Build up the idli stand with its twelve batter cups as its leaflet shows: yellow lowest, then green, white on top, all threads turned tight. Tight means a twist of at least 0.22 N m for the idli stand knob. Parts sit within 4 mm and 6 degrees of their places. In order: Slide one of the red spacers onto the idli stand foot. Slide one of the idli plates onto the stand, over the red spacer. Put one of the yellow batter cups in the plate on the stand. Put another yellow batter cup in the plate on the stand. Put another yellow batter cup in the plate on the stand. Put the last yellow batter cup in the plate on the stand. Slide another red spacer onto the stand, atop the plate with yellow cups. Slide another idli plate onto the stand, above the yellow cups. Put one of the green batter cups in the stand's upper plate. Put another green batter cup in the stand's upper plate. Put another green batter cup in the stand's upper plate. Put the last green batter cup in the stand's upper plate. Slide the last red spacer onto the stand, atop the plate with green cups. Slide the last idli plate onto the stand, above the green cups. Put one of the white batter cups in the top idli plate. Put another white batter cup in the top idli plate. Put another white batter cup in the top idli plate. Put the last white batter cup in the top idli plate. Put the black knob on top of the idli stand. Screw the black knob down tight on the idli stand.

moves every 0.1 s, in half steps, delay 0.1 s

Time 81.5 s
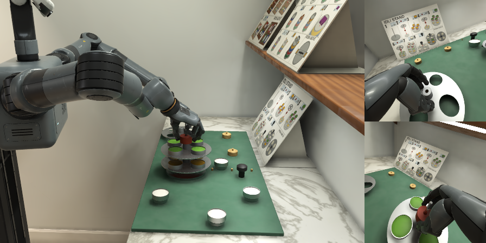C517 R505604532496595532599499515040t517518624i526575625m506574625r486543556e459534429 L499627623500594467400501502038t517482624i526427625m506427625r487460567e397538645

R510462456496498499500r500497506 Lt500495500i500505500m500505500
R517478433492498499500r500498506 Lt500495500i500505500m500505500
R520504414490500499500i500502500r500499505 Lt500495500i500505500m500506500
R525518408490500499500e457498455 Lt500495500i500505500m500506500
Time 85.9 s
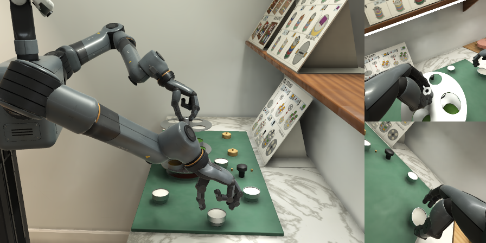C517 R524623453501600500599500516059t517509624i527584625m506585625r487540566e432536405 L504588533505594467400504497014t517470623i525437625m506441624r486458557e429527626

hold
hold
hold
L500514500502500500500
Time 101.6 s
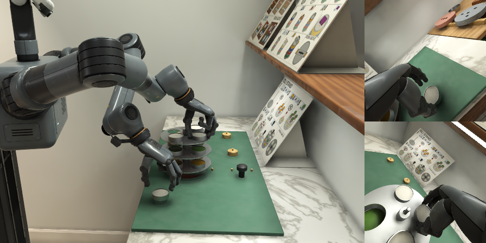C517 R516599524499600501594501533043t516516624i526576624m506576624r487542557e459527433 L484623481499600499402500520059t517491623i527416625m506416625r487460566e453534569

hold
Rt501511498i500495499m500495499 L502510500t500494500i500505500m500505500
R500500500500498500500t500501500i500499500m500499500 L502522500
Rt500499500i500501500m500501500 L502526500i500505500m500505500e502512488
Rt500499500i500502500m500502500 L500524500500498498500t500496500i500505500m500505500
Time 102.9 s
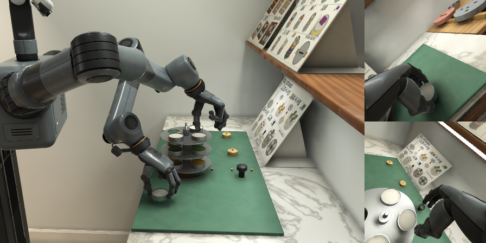C517 R525591519499600501591501542056t517510624i527583624m506583625r487540563e458525432 L484630480500600499402500519044t517484623i526423624m506424624r487460564e454538567

R578570511500482498500e536538541 L495434523500484500500r500500497
R573572514502480498500r500500501 L489416540500472500500r500500497
R569572515502480498500 L483412555500468500500
R562572513500482498500 L481416565502466500500r500499498e480444545
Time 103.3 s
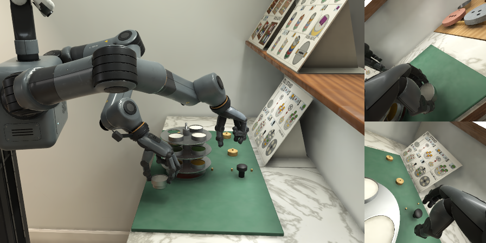C517 R543605520499600500583500555056t517511624i527583624m506583625r487540566e465533441 L483617485500600499400500508043t517484623i526424624m506424624r487460560e453530572

R544566510500488498500 L484418573502466500500e474442548
R521552505502494498500 L487420577500466500500e471448553
R506528501 L494426584500466502500r500499499e470456559
R500508500500500498500 L502436589502464502500e468464561
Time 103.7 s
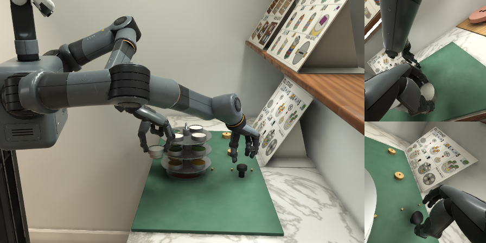C517 R553619522500600501578500563056t517511624i527583624m506583625r487540567e470543449 L480599500501600498402500483043t517484623i526424624m506424624r487459558e447519583

L515452595502464502500e470476559
L530468599502466502500r500499499
L542482599502466500500
L548498596502466500500
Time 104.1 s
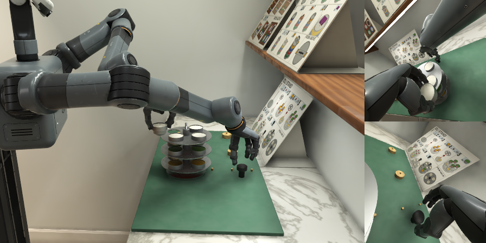C517 R553620522501600500578499563056t517511624i527583624m506583625r487540567e471544449 L484588521500600499409500458043t517484623i526424624m506424624r487458557e441513597

L542514581500470500500
L531526562500476500500
L517524534e501508508
L506518511502496500500e502502498
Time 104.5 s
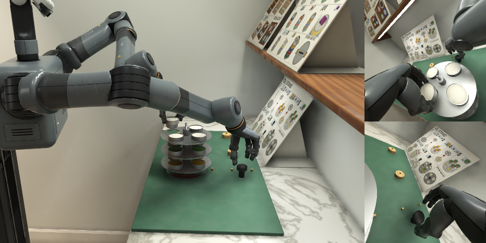C517 R553620522501600500578499563056t517511624i527583624m506583625r487540567e471544449 L493591538500600499421499439043t517484623i526424624m506424624r486457557e439516605

L500508500
hold
hold
hold
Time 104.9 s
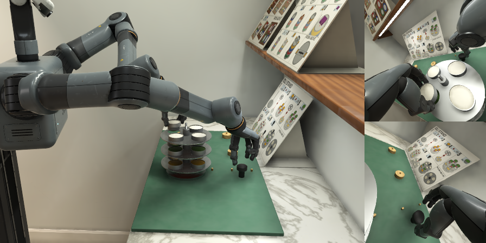C517 R553620522501600500578499563056t517511624i527583624m506583625r487540567e471544449 L494593540500600500422500437043t517484623i526424624m506424624r486457557e439517605

L500504502498500500500
L502508502498500502500
L502512502498500502500
L500516500
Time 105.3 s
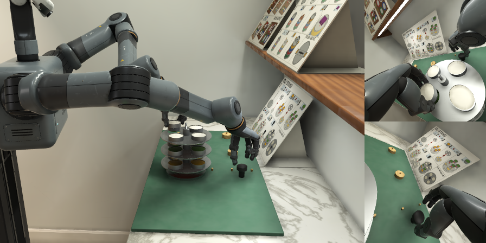C517 R553620522501600500578499563056t517511624i527583624m506583625r487540567e471544449 L494594540500600499422499437043t517484623i526424624m506424624r486457557e439517605

L498518500
L498516500
L500512500
L500508500
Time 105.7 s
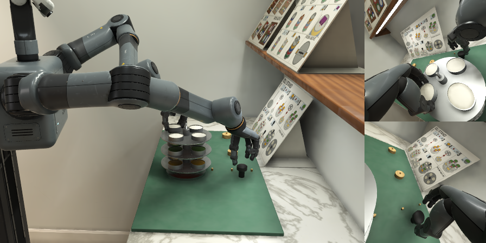C517 R553620522501600500578499563056t517511624i527583624m506583625r487540567e471544449 L494598540499600498422498437043t517484623i526424624m506424624r486457557e440519606

hold
hold
hold
R500510500t500505500i500495500m500495500 Lt502489498i500506499m500505499
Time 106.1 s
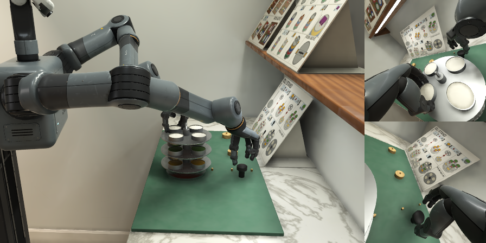C517 R553620522501600500578499563056t517511624i527583624m506583625r487540567e471544449 L494599540499600498422498437043t517484623i526424624m506424624r486457557e441519605

R500522500 L500500500500498500500t500499500i500501500m500501500
R500530500t500505500i500495500m500495500 Lt500501500i500499500m500499500
R500528500t500504500i500495500m500495500 Lt500501500i500498500m500498500
R500520500t500504500i500495500m500495500 Lt500501500i500498500m500498500
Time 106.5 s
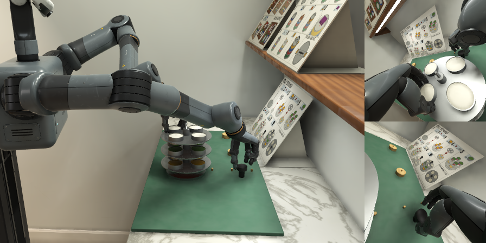C517 R553624522501600500578499563047t517515624i526578625m506579625r487540567e471546450 L494599540499600498423498437046t517486624i526423625m506423625r486457557e441520605

R500512500t500504500i500495500m500495500 L498494502t500502500i500497500m500497500
R498508500t500504500i500495500m500495500 L490472514t500504500i500496500m500495500r500501504
Rt500504500i500496500m500495500 L480454529500502500500t500503500m500496500r500502506
Rt500504500i500496500m500495500 L465464553i500498500r500502507e451478553
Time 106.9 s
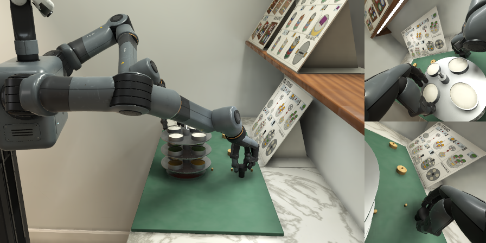C517 R553628522500600500578499563035t517520624i526571625m506571625r487540567e471548450 L493595542499600498422498437054t517489624i527419625m506418624r487458559e439518607

Rt500504500i500496500m500495500 L454488577i500499500r500501505e441488567
Rt500499500i500501500m500495500 L460506588r500500504
Rt500505499i500498500m500498499 L476518590
R502500500t501514497i500495499m500496498r500500497 L498532587502500500500
